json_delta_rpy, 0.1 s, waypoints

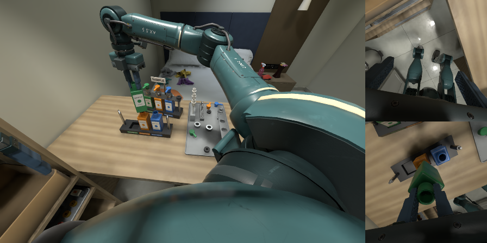R 554 -246 296, 0 1 -100, -91 -41 0, 27. L 334 112 331, 0 0 -100, 0 -100 0, 110. Base. Head -45 45. Camera 87 -58 545, 50 -50 -71, -71 -71 0

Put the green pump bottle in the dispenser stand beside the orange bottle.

{"right": {"position": {"x": 59.8, "y": 35.5, "z": -24.4}, "rotation": {"roll": 0.2, "pitch": 0.0, "yaw": -13.9}, "grip": 0.22}, "left": {"position": {"x": 0.0, "y": 0.0, "z": -0.3}}, "base": {"forward": 0.1, "left": 0.0, "turn_left": 0.0}, "head": {"pan": 0.1, "tilt": 0.0}}
